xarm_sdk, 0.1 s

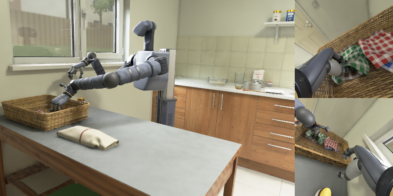R 529 -251 242, 23 10 -97, 90 36 25, 50, tips 15 14 124, 23 79 125, 7 79 125, -10 40 66, -22 39 59. L 690 53 60, 23 -7 -97, -79 -60 -14, 0, tips 14 -35 125, 25 -49 125, 6 -50 126, -10 -43 56, -22 -42 51. Base. Camera 702 1490 463, -40 -90 -21, -92 40 4
right.set_servo_cartesian([528.9, -250.9, 242.2, 165.4, -0.2, 111.9])
right.set_gripper_position(443)
right.move_thumb(14.8, 14.2, 124.3)
right.move_index(23.5, 79.0, 125.4)
right.move_middle(6.7, 79.5, 125.4)
right.move_ring(-9.7, 40.0, 66.1)
right.move_little(-21.5, 38.6, 59.2)
left.set_servo_cartesian([690.1, 53.2, 60.3, -171.8, -10.9, -54.2])
left.set_gripper_position(0)
left.move_thumb(13.7, -35.1, 125.5)
left.move_index(25.1, -48.7, 125.2)
left.move_middle(6.3, -50.4, 126.0)
left.move_ring(-10.0, -43.1, 56.0)
left.move_little(-21.9, -41.7, 51.0)
base.move(0.0, 0.0, 0.0)

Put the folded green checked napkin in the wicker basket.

right.set_gripper_position(445)
right.move_thumb(14.8, 13.9, 124.2)
right.move_index(23.4, 79.1, 125.4)
right.move_middle(6.7, 79.5, 125.3)
right.move_ring(-10.5, 40.2, 66.2)
right.move_little(-21.3, 38.6, 59.1)
left.set_servo_cartesian([686.3, 51.4, 55.2, -168.9, -9.9, -55.2])
left.move_thumb(20.1, -78.5, 102.6)
left.move_index(16.1, -28.9, 114.6)
left.move_middle(4.1, -30.6, 113.6)
left.move_ring(-10.0, -43.1, 55.6)
left.move_little(-21.5, -41.7, 51.0)
